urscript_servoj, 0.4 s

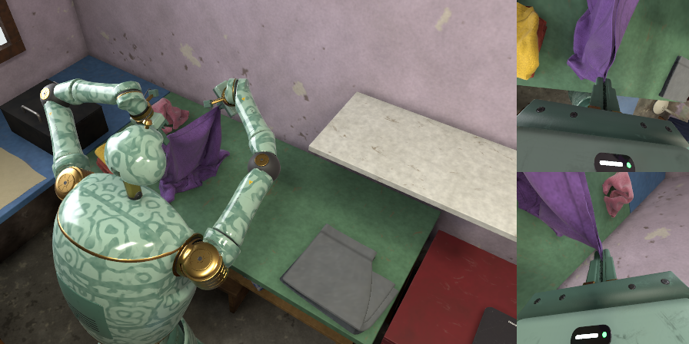R joints 122 1 -88 56 -90 68 -130, 658 128 274, 31 61 -73, 12 73 67, 3. L joints 142 56 -86 130 -97 103 49, 407 168 272, 27 -23 -94, 2 -97 24, 2. Torso joints 194. Base. Camera -346 -727 1296, 57 40 -72, 57 -82 0
servoj([2.1353, 0.0179, -1.5402, 0.9731, -1.5699, 1.1883, -2.2611]) # right
rq_move(249) # right
servoj([2.4737, 0.9730, -1.5011, 2.2686, -1.6947, 1.8041, 0.8523]) # left
rq_move(249) # left
set_torso([0.194])
set_base([0.000, 0.000, 0.0000])

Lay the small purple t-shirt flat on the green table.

servoj([2.0282, 0.0618, -1.5769, 1.0644, -1.6155, 1.0744, -2.2234]) # right
rq_move(255) # right
servoj([2.3823, 0.8723, -1.6117, 2.3255, -1.7948, 1.7152, 0.9619]) # left
set_base([0.000, 0.000, 0.0002])
